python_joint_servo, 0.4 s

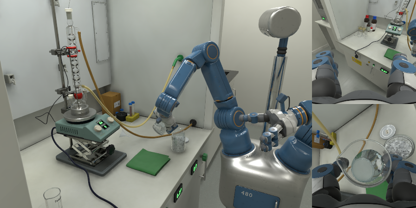R joints 27 0 -3 123 128 -86 107, 168 -460 158, -63 -33 -70, 16 83 -53, 65, tips 0 -43 115, 15 45 117, -15 45 117. L joints -14 -2 6 129 87 27 -23, 416 -35 319, 50 -81 -29, -83 -55 10, 115, tips 0 72 116, 15 -71 117, -15 -71 117. Torso joints 148. Camera 1144 0 637, -84 -43 -34, -46 89 0
right.servo_j([0.465, 0.008, -0.049, 2.139, 2.228, -1.507, 1.874])
right.gripper.move(0.065)
right.move_thumb(0.000, -0.043, 0.115)
right.move_index(0.015, 0.045, 0.117)
right.move_middle(-0.015, 0.045, 0.117)
left.servo_j([-0.247, -0.029, 0.099, 2.245, 1.526, 0.474, -0.401])
left.gripper.move(0.115)
left.move_thumb(0.000, 0.072, 0.116)
left.move_index(0.015, -0.071, 0.117)
left.move_middle(-0.015, -0.071, 0.117)
torso.move(0.148)

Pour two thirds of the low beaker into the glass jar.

right.servo_j([0.429, -0.057, -0.013, 2.250, 2.137, -1.478, 2.094])
right.gripper.move(0.050)
right.move_thumb(0.000, -0.023, 0.109)
right.move_index(0.015, 0.027, 0.114)
right.move_middle(-0.015, 0.027, 0.113)
left.servo_j([-0.246, -0.030, 0.099, 2.246, 1.527, 0.475, -0.402])
